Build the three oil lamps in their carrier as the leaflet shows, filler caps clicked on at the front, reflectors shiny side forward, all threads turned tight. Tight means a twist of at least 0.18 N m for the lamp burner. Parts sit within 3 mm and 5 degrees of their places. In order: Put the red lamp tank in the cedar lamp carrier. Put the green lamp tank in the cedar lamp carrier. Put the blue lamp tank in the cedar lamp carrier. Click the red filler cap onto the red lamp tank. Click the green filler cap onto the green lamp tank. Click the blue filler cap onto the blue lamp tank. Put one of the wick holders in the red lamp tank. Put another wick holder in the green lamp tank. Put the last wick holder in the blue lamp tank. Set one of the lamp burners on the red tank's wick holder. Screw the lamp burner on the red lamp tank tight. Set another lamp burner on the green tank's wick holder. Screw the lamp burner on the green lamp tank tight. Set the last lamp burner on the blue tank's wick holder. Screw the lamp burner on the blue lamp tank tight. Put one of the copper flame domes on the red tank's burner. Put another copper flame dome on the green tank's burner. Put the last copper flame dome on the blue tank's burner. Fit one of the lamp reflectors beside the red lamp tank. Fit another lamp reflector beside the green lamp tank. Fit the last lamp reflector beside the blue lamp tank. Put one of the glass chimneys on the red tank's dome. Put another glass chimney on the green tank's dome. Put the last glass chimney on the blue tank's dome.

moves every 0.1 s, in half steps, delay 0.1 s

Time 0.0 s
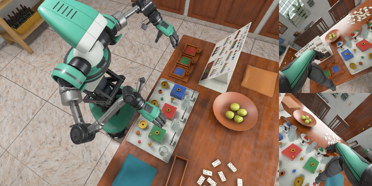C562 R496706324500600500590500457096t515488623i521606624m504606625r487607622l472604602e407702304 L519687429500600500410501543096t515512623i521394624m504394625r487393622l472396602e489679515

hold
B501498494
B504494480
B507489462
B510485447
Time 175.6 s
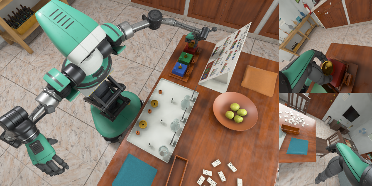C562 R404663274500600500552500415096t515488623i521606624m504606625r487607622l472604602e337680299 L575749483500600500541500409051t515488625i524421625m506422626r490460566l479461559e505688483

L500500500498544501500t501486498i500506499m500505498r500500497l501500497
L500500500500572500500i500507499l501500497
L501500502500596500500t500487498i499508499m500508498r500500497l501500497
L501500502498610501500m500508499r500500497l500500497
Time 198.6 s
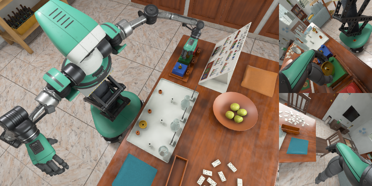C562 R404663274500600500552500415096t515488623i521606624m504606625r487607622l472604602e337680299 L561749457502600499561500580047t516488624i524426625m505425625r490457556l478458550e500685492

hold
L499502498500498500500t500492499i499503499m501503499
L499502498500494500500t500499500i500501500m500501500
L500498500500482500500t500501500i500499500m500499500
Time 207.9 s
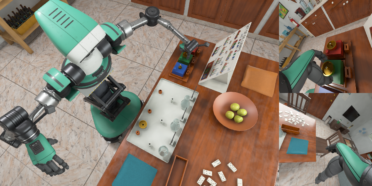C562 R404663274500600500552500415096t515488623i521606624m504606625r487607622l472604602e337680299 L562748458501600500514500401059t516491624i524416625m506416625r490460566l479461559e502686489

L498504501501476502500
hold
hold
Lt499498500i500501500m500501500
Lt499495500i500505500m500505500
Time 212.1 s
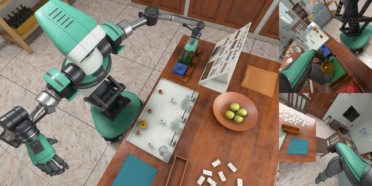C562 R404663274500600500552500415096t515488623i521606624m504606625r487607622l472604602e337679299 L562749458500600500556500583049t516487625i524423625m506423625r490457556l478458551e500687492

L498494501500410500500t501501500i500498500m500498500
L499496503502396499500t501503500i500496500m500496500e416510576
L499498503501392497500t500504500i500495500m500494500r500502504l500500503
Re502504496 L500498500499392498500t499502500l500501503e418518558
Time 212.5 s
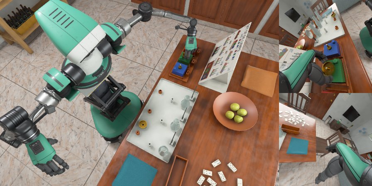C562 R404663274500600500552500415096t515488623i521606624m504606625r487607622l472604602e337680299 L562748458499600501503499600054t516489624i524420625m506421625r490457556l478458551e488688505

L500496500499394498500t499500500r500502507l501502506
L500498500499400498500r500500504l500501503
L500500500501406497500t500499500r500500504l500500503e462494522
L500500500501410497500r500500502l500500502
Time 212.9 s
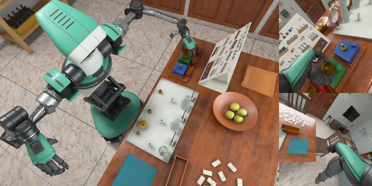C562 R404663274500600500552500415096t515488623i521606624m504606625r487607622l472604602e337680299 L562747458498600500429499570060t515491624i524416625m506416625r490459563l478460556e473689516

L502498499501410497500r500500502
L498502501502408499500r500500502
L502500499502402499500l500500501
L503498501503398498500r500501501e546504476
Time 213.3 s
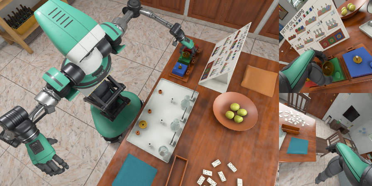C562 R404663274500600500552500415096t515488623i521606624m504606625r487607622l472604602e336679299 L561747458499600499402499522059t515491624i524416625m506416625r490459565l478460558e472688516

L501498502503394498500
L501498502503392498500l501501501
L500500500503392501500
L500502500503392501500
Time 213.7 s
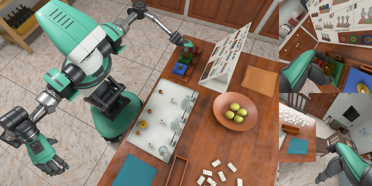C562 R404663274500600500552500415096t515488623i521606624m504606625r487607622l472604602e337680299 L562747458501600498418500442059t515491624i524416625m506416625r490460566l479461560e486688507

L498502501503392501500
L498502501504392502500
L498504501504392502500e559496428
L500502500503400501500
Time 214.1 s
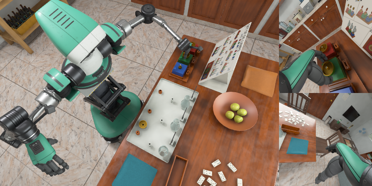C562 R404663274500600500552500415096t515488623i521606624m504606625r487607622l472604602e337680299 L562748458501600499480499402059t515491624i524416625m506416625r490460566l479461560e499688492

L500502500503424501500
L497506499501452502500
L498504501501476502500
hold
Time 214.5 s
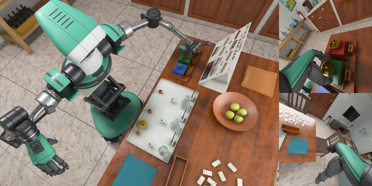C562 R404663274500600500552500415096t515488623i521606624m504606625r487607622l472604602e337680299 L562749458501600500528500404059t515491624i524416625m506416625r490460566l479461560e504688485

hold
hold
Lt500496500i499504500m500504500
L500500500498502501500t500495500i499505500m500505500
Lt500495500i500505500m500505500
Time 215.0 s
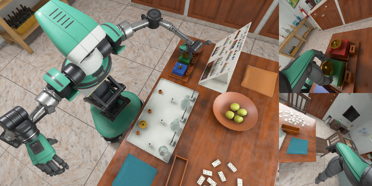C562 R404663274500600500552500415096t515488623i521606624m504606625r487607622l472604602e337680299 L562749458500600501529500404058t515490624i524417625m506417625r490460566l479461560e504688485

L500500500500502500500t500496500i500505500m500505500
L500500500500504500500t500496500i501500500m500505500
L500500500500508500500t500499500i500501500m501500500
L500498500500526500500t500495499i500503500m500502499r500500499l500500499
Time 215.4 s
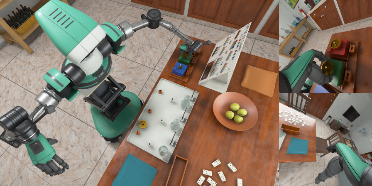C562 R404663274500600500552500415096t515488623i521606624m504606625r487607622l472604602e337680299 L562749458500600500528500404050t515486625i524421625m506422626r490460566l479461560e504688485

L500500500500548500500t500490499i499506500m500504499r500500497l500500497
L500500500500576500500t500487498i499507499m500506498l501500497
L500500500498596501500r500500497
L500500500498608501500t500487498i499508499m500508498r500500497l501499497
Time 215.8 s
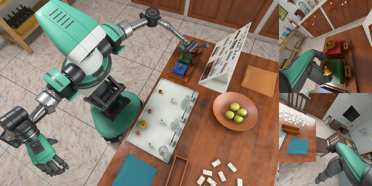C562 R404663274500600500552500415096t515488623i521606624m504606625r487607622l472604602e337680299 L562749458500600500487500401048t516485624i524422625m506422625r490460563l479461557e498688494

L500500500498610501500
L500500500499610498500m500507499r500500497l500500498
L500500500499608498500r500500497l500500498
L499500498498608501500e425502557
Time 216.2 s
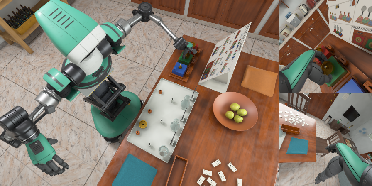C562 R404663274500600500552500415096t515488623i521606624m504606625r487607622l472604602e337680299 L562749458500600500421500438047t515485624i524422625m506423625r490460560l479461554e485687508

L499500498498608501500
L499502498498604501500r500499498l500499498e440506535
L499502498498598501500
L499502498497592502500
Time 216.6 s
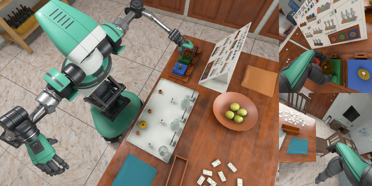C562 R404663274500600500552500415096t515488623i521606624m504606625r487607622l472604602e337679299 L562749458500600501400500508047t515485624i523423625m506423625r490460558l479460552e473688515

L500502500497588502500r499499499l500499499
L500500500498586501500
L500500500498586501500
L500502500498586501500i500506499r500498499
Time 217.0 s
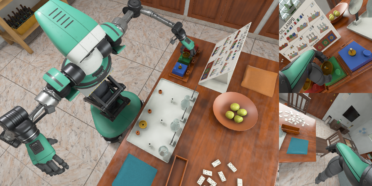C562 R404663274500600500552500415096t515488623i521606624m504606625r487607622l472604602e337679299 L562749458499600500419499559047t515485624i524423625m505423625r490459556l478459551e473687516

L500502500498592501500
L499500498500602500500
L499500498500608500500
L499500498499610503500
